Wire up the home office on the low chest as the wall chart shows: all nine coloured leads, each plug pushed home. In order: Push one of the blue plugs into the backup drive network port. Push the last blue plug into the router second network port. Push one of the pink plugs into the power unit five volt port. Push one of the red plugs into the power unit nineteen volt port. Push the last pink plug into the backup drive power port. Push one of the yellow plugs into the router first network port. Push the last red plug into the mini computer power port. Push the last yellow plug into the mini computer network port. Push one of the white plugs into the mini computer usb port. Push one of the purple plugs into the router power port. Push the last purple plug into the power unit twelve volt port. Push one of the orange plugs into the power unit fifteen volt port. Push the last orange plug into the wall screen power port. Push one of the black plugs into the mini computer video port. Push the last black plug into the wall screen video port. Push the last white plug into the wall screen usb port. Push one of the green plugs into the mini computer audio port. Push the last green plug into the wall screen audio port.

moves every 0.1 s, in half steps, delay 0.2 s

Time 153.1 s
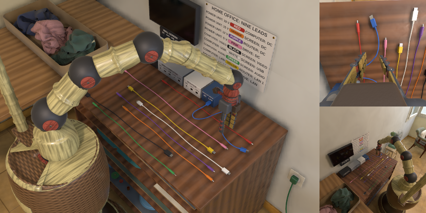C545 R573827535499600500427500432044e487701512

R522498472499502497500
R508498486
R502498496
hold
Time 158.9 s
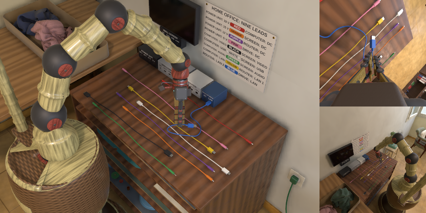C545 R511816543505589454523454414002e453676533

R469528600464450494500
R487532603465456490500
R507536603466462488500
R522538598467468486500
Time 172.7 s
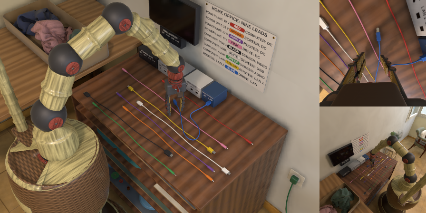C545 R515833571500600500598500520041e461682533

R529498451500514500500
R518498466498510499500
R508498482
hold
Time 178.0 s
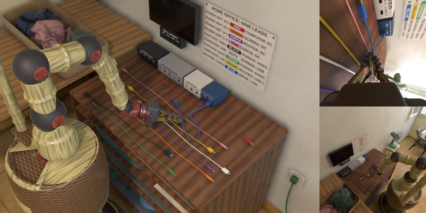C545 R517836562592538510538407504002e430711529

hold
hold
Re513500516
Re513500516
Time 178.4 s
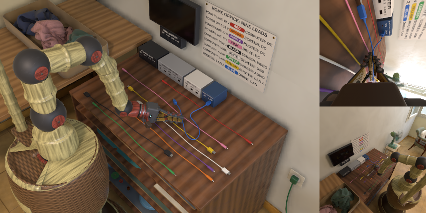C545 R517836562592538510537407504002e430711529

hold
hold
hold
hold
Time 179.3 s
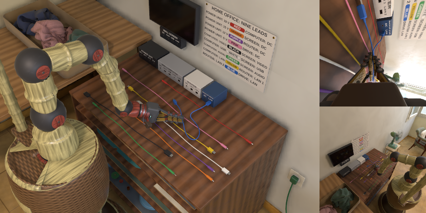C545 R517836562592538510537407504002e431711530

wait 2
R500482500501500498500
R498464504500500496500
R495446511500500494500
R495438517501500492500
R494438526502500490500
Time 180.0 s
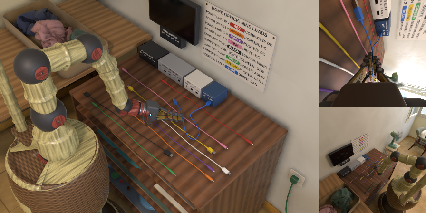C545 R516829563593535510535406504002e429707529

R492444529502500490500
R493454527502500490500
R496466520501500492500
R498480510
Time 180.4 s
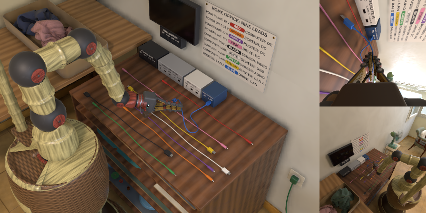C545 R515819569595529510529404503002e425702530

hold
hold
hold
hold
R502508486e513508510
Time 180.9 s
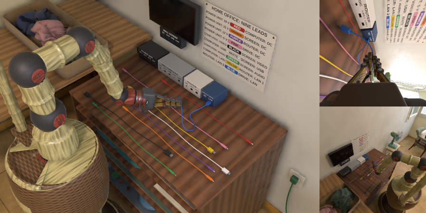C545 R515817570596527510527404503002e425702530

R506522470
R511538459
R510548454499500502500
R508552460
R506554470500500504500
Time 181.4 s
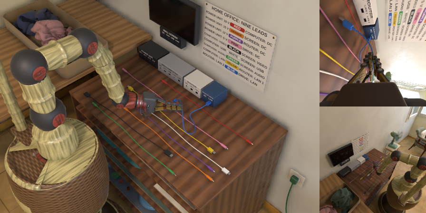C545 R516823565596528510527404502002e429706530

R504548480
R502536486500500504500
R499518491
hold
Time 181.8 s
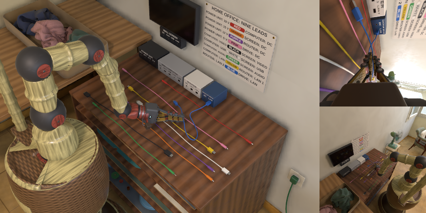C545 R518834559595529510529404503002e433713531

hold
hold
hold
R498482504499500502500
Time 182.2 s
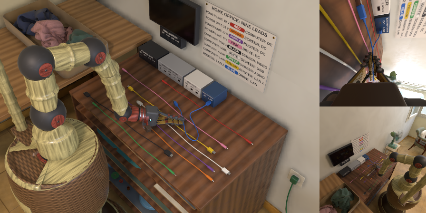C545 R518835559595530510530405503002e433714531

R498464510500500504500
R498444516500500506500
R497434518500500506500
R500428522499500508500
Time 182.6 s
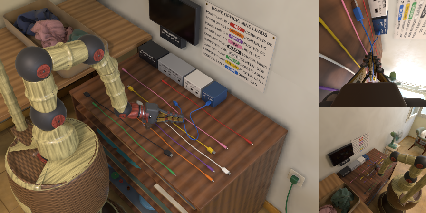C545 R517830561594533510533406503002e431707530

R504428526499502508500
R517432531500502511500
R527440533499500513500
R536448534498500514500
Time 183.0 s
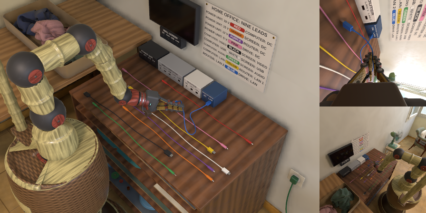C545 R519814567591540510540408503002e426694526

R535462536499500513500
R526488541500500511500
R517514542499500508500
R506526542500500506500
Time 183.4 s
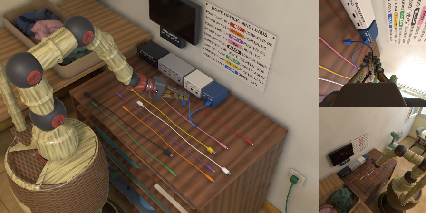C545 R525810575587548509548412504002e427688527

R499526539
R494520530
R493512521
R495504511
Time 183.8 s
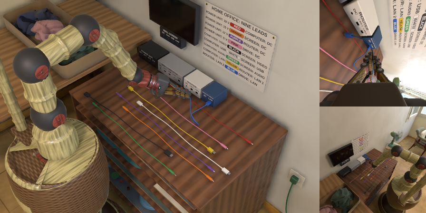C545 R525815583586549509549413505002e430692533

hold
hold
hold
R483494504499506502500
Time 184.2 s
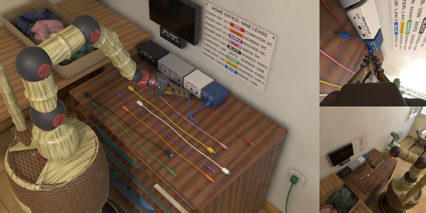C545 R525816584586549509549413505002e430693534

R466494510500514500500
R449492518500524500500
R441494521500530500500
R445492518500534500500
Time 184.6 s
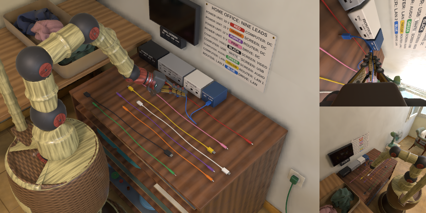C545 R519815586587550501550413500002e428692539

R450496510500536500500
R462498504500538500500
R467498501500540500500
R470500500500540500500
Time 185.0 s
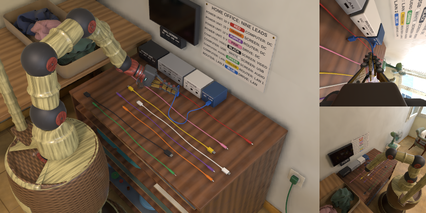C545 R508815589584550477548413487002e424694549

R468500500500540500500
R468502498500540500500
R467504497502540501500
R466508492501538503500
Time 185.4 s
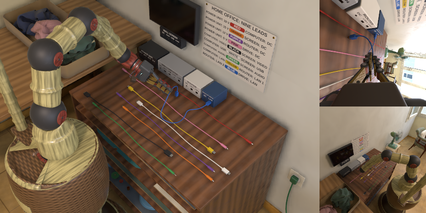C545 R501816590574550455542413474002e424699558

R463512489503538503500
R462516486503538503500
R462518486505538504500
R460530481508534508500
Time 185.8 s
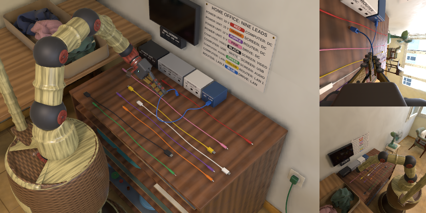C545 R495819588561552440537415463002e426705564

R461540475511528509500
R462548467517518511500
R468548467521512513500
R477542471522506514500
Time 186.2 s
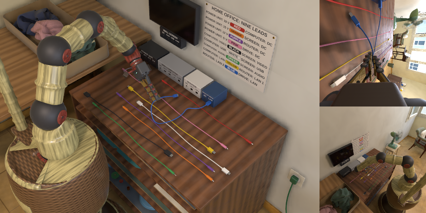C545 R487827584545559434533420451002e427707565

R485534479519504512500e505494472
R494518489511500509500e502502484
R496504494505500504500e502506496
hold
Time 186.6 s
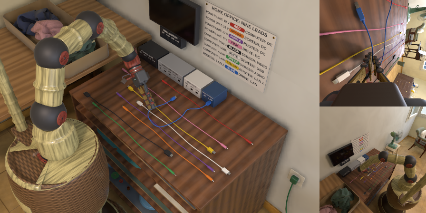C545 R483835580538571440538429440002e428705560

hold
hold
hold
hold
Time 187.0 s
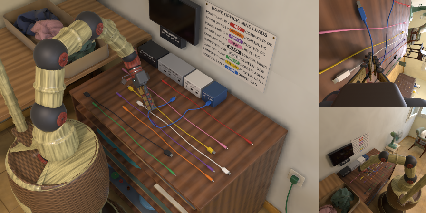C545 R483834580538571441538429440002e428705560

hold
hold
hold
hold
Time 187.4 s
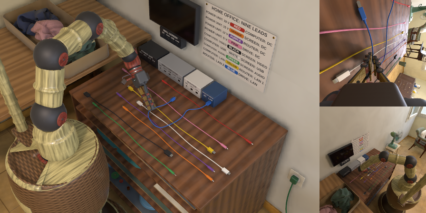C545 R483834580538571441538429440002e428705560

R500498500493500495500
R497498501485498489500
R496498505476498486500
R496496505471498481500
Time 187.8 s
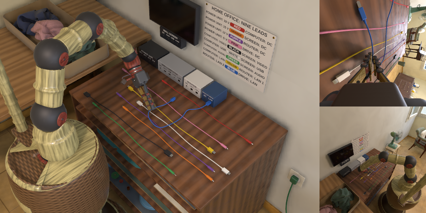C545 R483834581541567438536426444002e427707562

R494498504470498479500
R494498504468498478500
R494496504468496478500
R496496505470496479500
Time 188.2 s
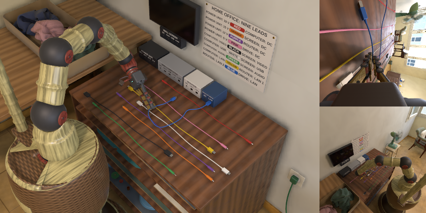C545 R482834582549547426525411461002e425720572

R497496503475498483500
R497498501481498488500
R498496499490498492500
hold
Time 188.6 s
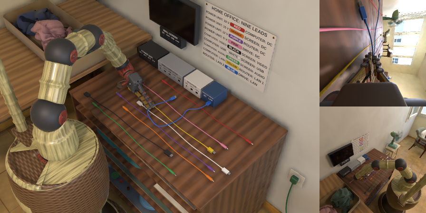C545 R481835583555525420514403479002e424732578

hold
hold
R501498498
hold
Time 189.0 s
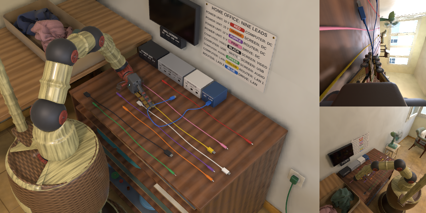C545 R481834583555524420513403480002e423733578

hold
hold
hold
hold
hold
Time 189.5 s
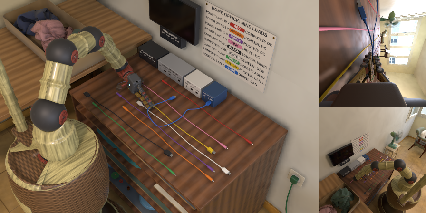C545 R481834583555524420513403480002e423733578

R496498505500496500500
R492498514500492500500
R487498521498488499500
R486498522498486499500
R486500524498486499500
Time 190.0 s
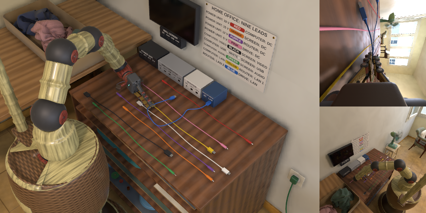C545 R480835585558524422514403480002e421734579

R486498524500486500500
R487498521500488500500
R491498516500490500500
R497498507500494500500
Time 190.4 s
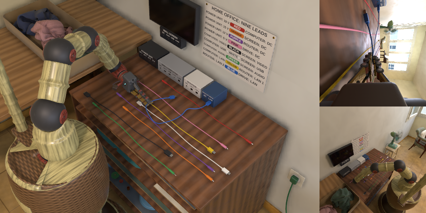C545 R477835591566523429516403483002e417734580

R499498502
hold
hold
R499494497501500498514
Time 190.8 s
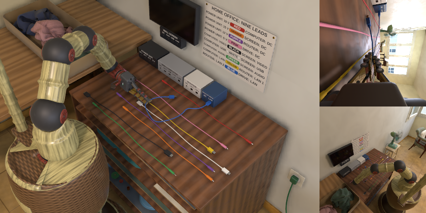C545 R476835593568523430516403484002e416734581

R499490497
R499492497500500500500
hold
hold
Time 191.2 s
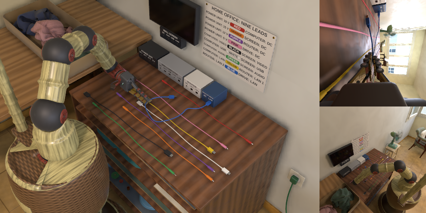C545 R476834593568522431515403484005e415733580

R501496498502500501500
R502494496508500508500
R502494496515500515500
R502492494525500523500
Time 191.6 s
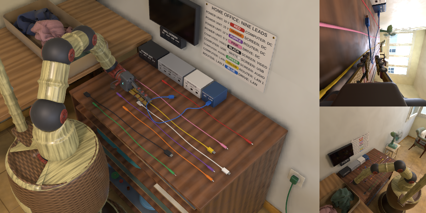C545 R476835593568523431516403483016e416732580

R502492494532500533500
R502490494540500540500
R500492494544502544500
R502490496546502545500
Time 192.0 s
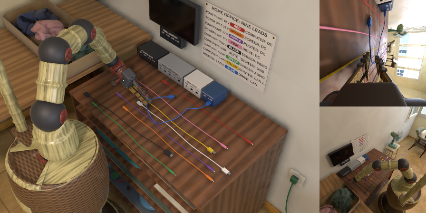C545 R477834592560552439537415463016e418715571

R502490496544502544528
R501488498544502544500
R503488497542504544500
R510476502543510542500
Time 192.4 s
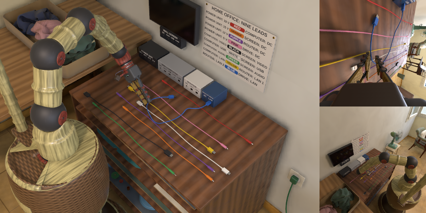C545 R477833592542580458556440443016e423695556

R521468507542518539500
R533466514540524534500
R545474517536528528500
R565492525525534519500
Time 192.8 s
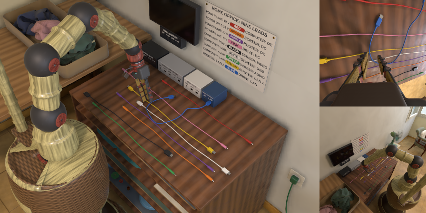C545 R480828593515597483562477425041e431684543

R583506530515540511500
R588516533508540506500
R581516529507538503500
R562510522506530500500
